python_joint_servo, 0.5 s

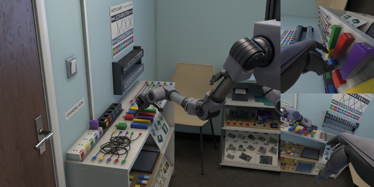R joints 10 -3 122 33 -88 -11, 497 -128 153, 8 40 -91, 86 44 26, 96, tips 15 -12 123, 26 105 124, 5 106 125, -16 106 122, -40 102 103. L joints 29 0 65 3 -35 -62, 717 301 44, 54 49 -68, -71 70 -6, 16, tips 21 -34 124, 25 -96 125, 5 -34 76, -11 -33 67, -26 -32 61. Torso joints 457. Base. Camera -812 1231 785, 80 -50 -34, -54 -84 -3
right.servo_j([0.166, -0.051, 2.131, 0.581, -1.535, -0.200])
right.gripper.move(0.096)
right.move_thumb(0.015, -0.012, 0.123)
right.move_index(0.026, 0.105, 0.124)
right.move_middle(0.005, 0.106, 0.125)
right.move_ring(-0.016, 0.106, 0.122)
right.move_little(-0.040, 0.102, 0.103)
left.servo_j([0.509, 0.003, 1.133, 0.057, -0.608, -1.078])
left.gripper.move(0.016)
left.move_thumb(0.021, -0.034, 0.124)
left.move_index(0.025, -0.096, 0.125)
left.move_middle(0.005, -0.034, 0.076)
left.move_ring(-0.011, -0.033, 0.067)
left.move_little(-0.026, -0.032, 0.061)
torso.move(0.457)
base.move(0.000, 0.000, 0.000)

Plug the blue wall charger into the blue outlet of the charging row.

left.servo_j([0.574, 0.028, 0.972, 0.124, -0.515, -1.130])
left.move_index(0.025, -0.095, 0.125)
left.move_middle(0.005, -0.035, 0.075)
left.move_ring(-0.010, -0.033, 0.068)
left.move_little(-0.026, -0.032, 0.062)
